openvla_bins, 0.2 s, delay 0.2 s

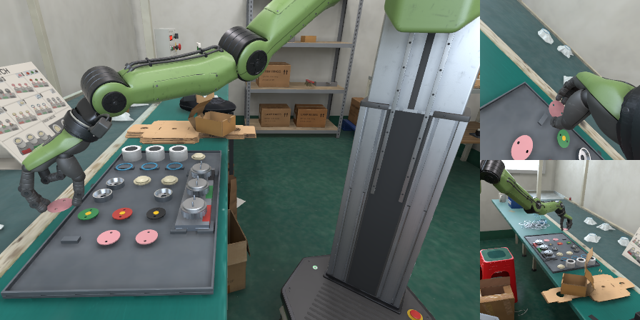R -329 75 511, -5 90 43, -96 7 -27, 37, tips 15 21 125, 23 73 125, 6 73 125, -10 41 62. Base. Camera 1150, 1 -90 -43

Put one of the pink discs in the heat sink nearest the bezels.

128 121 125 128 128 128 60 128 128 128 128 128 128 128 128 128 128 128 128 128 128 128
